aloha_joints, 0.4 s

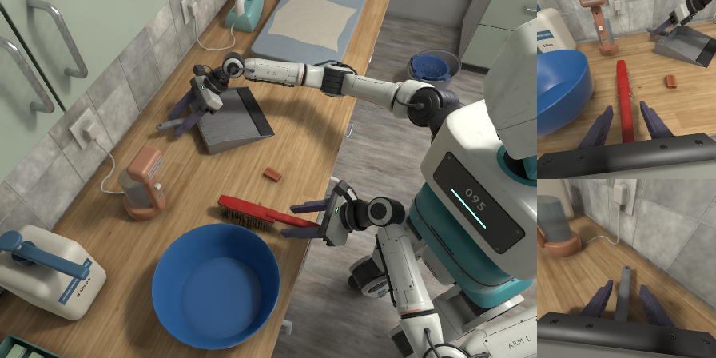R joints 27 65 -3 61 -100 53 -29, 591 -672 42, 78 -3 -63, -4 -100 0, 62. L joints 69 -1 -84 107 -152 76 60, 423 -213 57, 54 -54 -64, -71 -70 -1, 62. Torso joints 352. Camera 673 179 919, -24 -51 -82, -91 42 0
[1.206, -0.012, -1.464, 1.870, -2.648, 1.321, 1.053, 0.48, 0.469, 1.126, -0.056, 1.057, -1.752, 0.923, -0.507, 0.48, 0.352]

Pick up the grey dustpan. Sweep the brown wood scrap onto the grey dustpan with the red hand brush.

[1.193, -0.013, -1.476, 1.851, -2.664, 1.299, 1.051, 0.48, 0.486, 1.108, -0.070, 1.034, -1.761, 0.910, -0.522, 0.48, 0.352]
